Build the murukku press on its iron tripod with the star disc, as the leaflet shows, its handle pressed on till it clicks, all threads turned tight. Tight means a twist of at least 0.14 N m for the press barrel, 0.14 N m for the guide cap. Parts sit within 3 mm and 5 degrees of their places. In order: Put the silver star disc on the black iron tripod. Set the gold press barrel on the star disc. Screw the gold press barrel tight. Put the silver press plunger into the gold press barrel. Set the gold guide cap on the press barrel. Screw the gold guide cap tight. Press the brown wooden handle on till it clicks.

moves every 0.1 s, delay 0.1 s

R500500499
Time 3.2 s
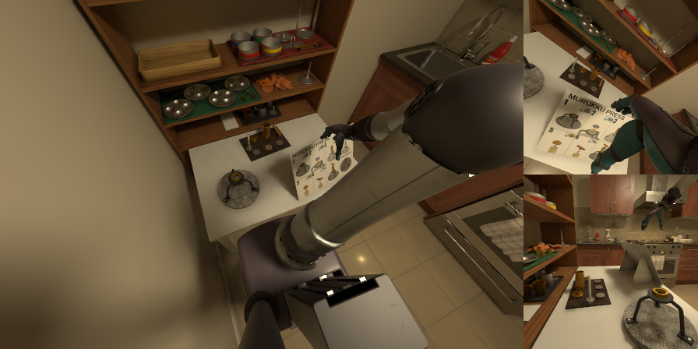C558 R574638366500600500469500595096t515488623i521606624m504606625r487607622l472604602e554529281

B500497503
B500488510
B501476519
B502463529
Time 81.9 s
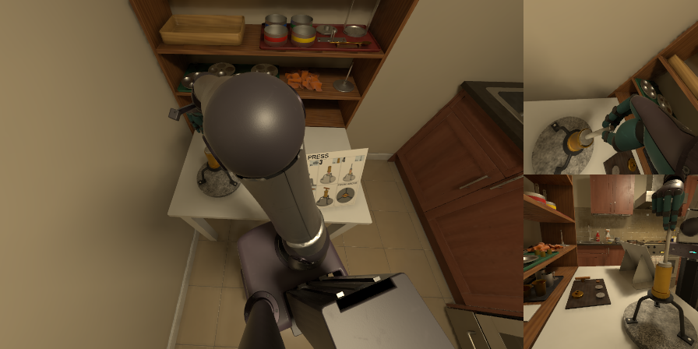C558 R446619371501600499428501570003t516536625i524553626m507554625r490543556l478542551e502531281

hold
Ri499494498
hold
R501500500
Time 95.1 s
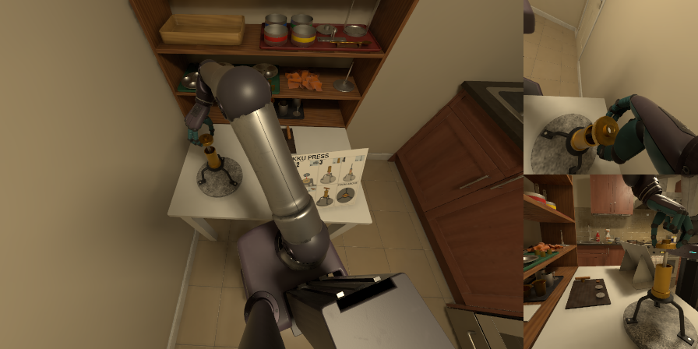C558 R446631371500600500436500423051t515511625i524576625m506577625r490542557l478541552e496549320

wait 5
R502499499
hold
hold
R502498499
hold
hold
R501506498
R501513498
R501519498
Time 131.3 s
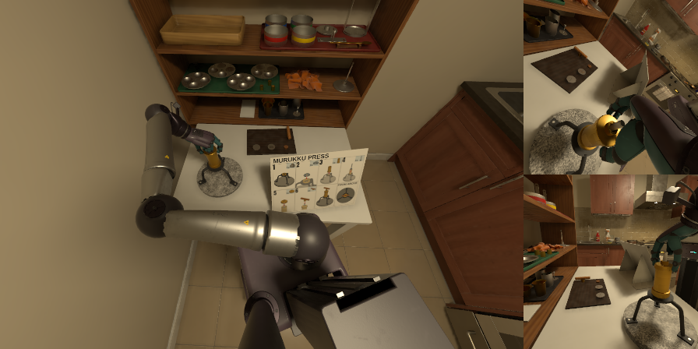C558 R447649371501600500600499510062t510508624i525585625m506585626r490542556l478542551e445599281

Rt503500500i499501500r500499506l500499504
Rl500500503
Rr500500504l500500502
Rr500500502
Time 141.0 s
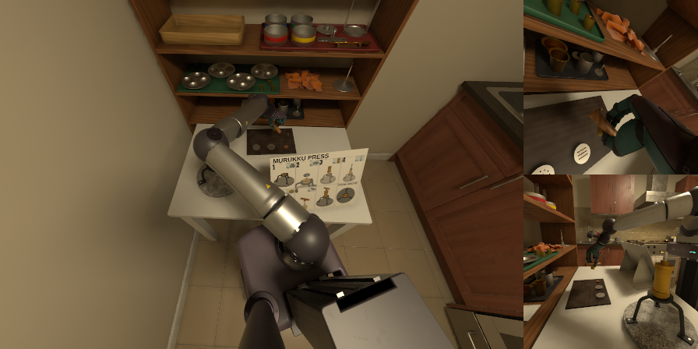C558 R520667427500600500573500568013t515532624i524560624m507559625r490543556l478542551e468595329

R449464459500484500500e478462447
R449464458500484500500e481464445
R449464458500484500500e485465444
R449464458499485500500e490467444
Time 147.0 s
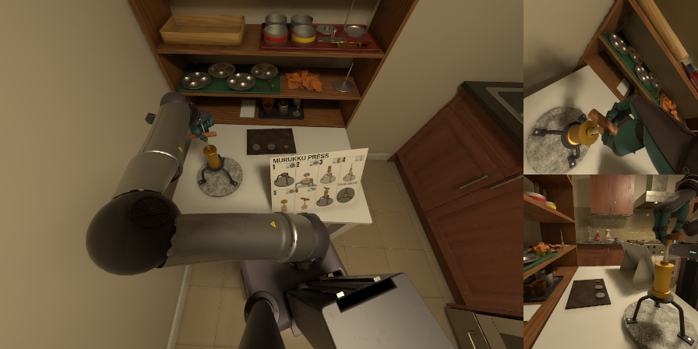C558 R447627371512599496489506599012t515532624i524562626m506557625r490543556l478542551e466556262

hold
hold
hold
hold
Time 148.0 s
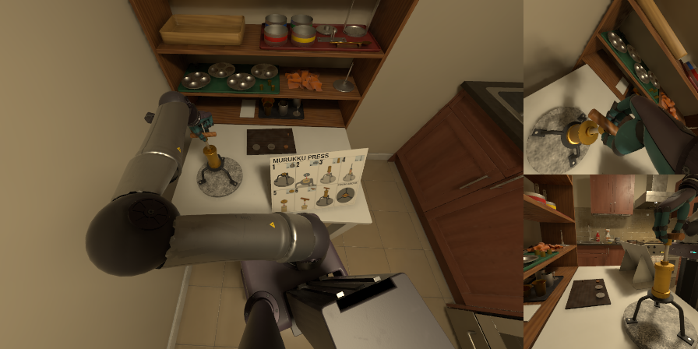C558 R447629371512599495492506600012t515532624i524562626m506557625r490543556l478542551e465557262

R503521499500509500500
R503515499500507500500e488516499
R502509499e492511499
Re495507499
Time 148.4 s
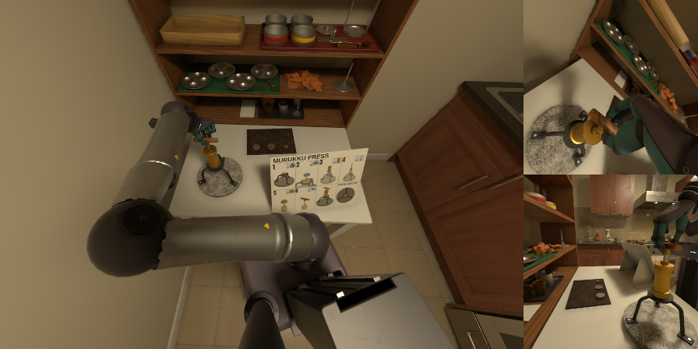C558 R447635371511599494502506600012t516532624i525562626m506557625r490543556l478542551e461562262

hold
hold
hold
R501500499t502518494i498490497m499491496
Rt501506499i499496499m500497499
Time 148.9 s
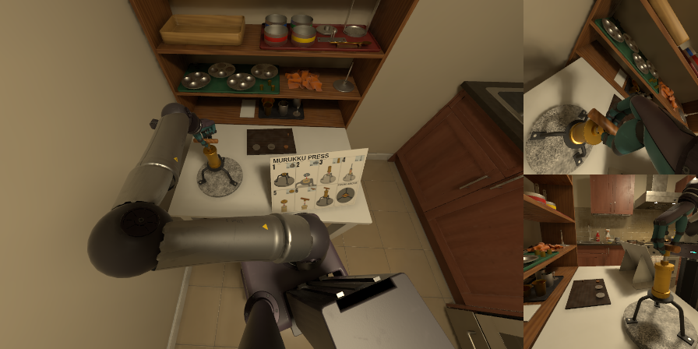C558 R447636371511599494503506600012t516532624i525562626m506557625r490543556l478542551e459564261

Rt500499500i500501500m500501500
Rt500497500i500503500m500503500
R502498499t500496500i500505500m500505500
Rt499489499i499511499m500516499r500498504l501498502
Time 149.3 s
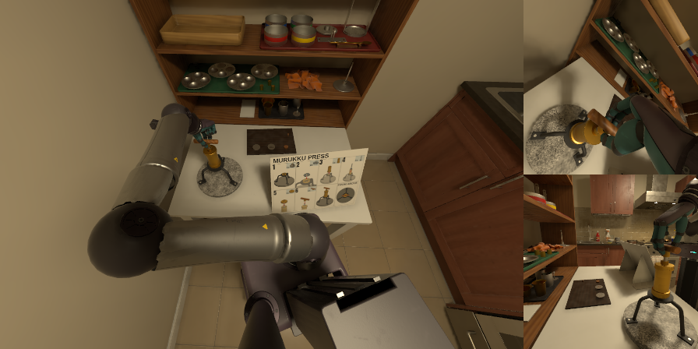C558 R447637371511599494503506600017t517530624i525564626m506559626r490543556l478542551e459564262

Rt499492500i499508499m500514499r500499503l500499503
Rt499495500m500508500r500498507l501498506
Ri499500500r500500504l500499504
Ri500499500r500500504l500500502
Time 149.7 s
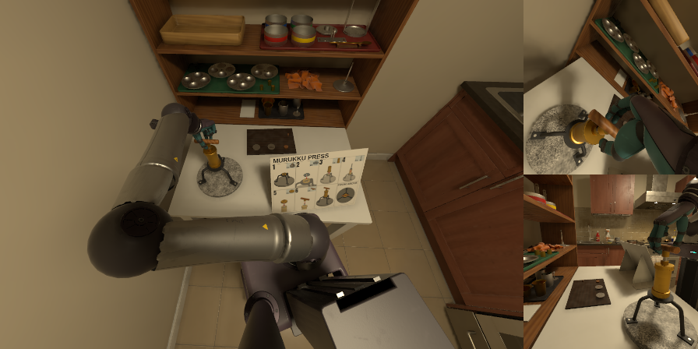C558 R447636371511599494503506600038t516521624i524573625m506573625r490542560l478540554e459564262

Rr500500502l500500502
Rr500500502
hold
Rr500499501l501500501
Rr500499501
Rl500500501
Rr500500501
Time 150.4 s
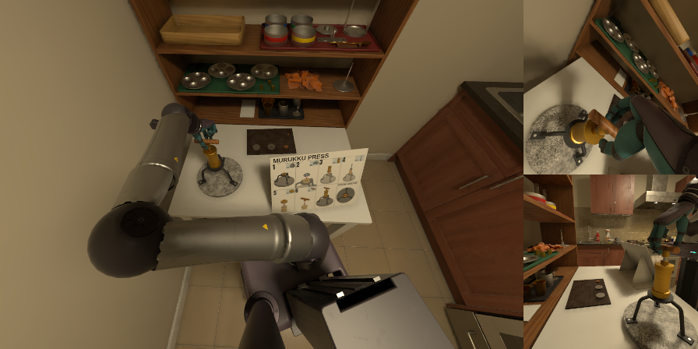C558 R447636371511599494503506600037t515521624i524572625m506573625r490540565l479539559e459564262

R501497499t500494500i500507500m500506500
R501485499t500483500i500517500m500517500
R502471498
R507457492
R513450485
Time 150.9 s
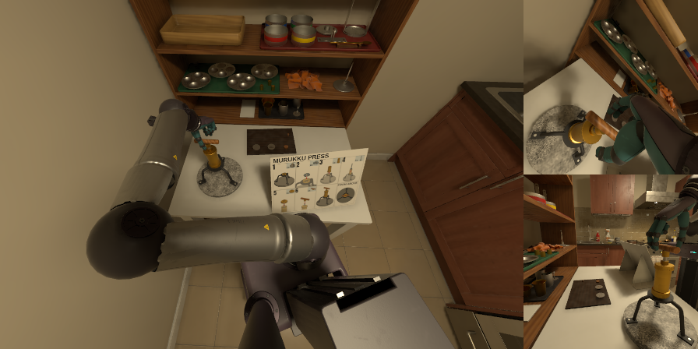C558 R447631371511599494503506600067t515506624i524588625m506588626r490541566l478539559e460563261

R521452474e524479472
R527458467e526481466
R527468466e525485466
R524476471e521488471
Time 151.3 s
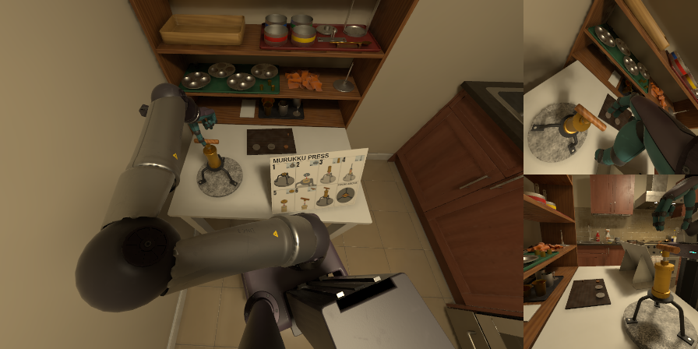C558 R453617363511599494502506600071t515504624i524589625m506590625r490541566l478539559e467556254

R516486481
R510493490
R504497496
hold
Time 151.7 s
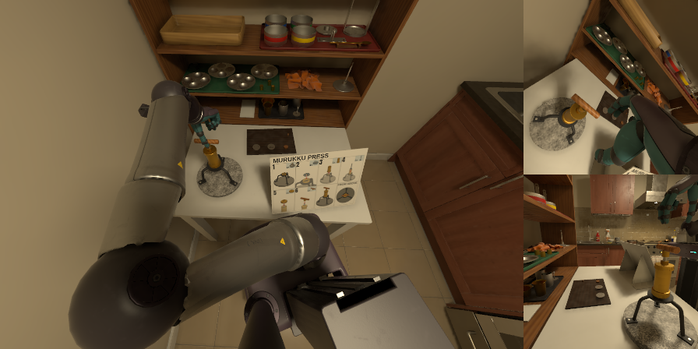C558 R457613358511599494502506600071t515504624i524589625m506590625r490541566l478539559e472553247

hold
hold
hold
hold
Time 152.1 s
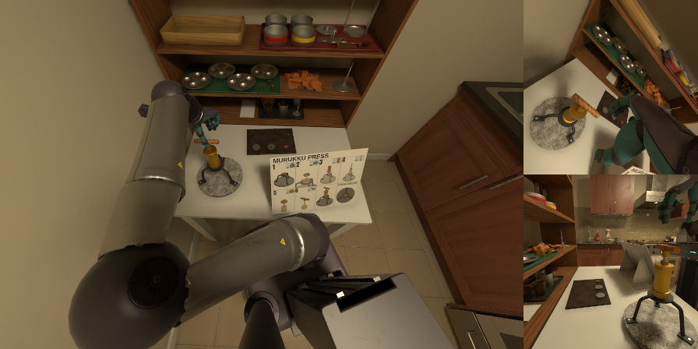C558 R457612357511599494502506600071t515504624i524589625m506590625r490541566l478539559e473553247

hold
hold
hold
hold
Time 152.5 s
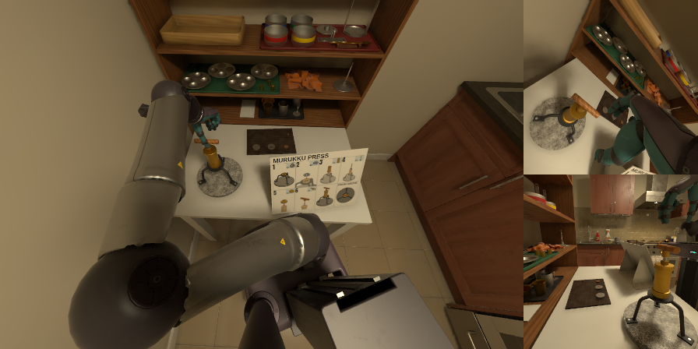C558 R457612357511599494502506600071t515504624i524589625m506590625r490541566l478539559e473553247

done
